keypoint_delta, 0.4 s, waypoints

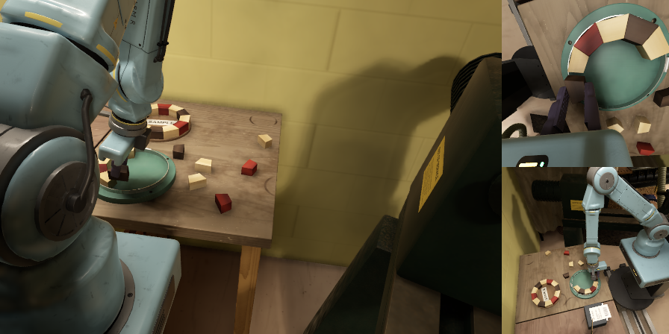R -231 442 606, -25 97 3, 10 0 99, 24. Camera 513, 5 58 81, 100 -8 0

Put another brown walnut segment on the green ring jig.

R500502500502500524497500477
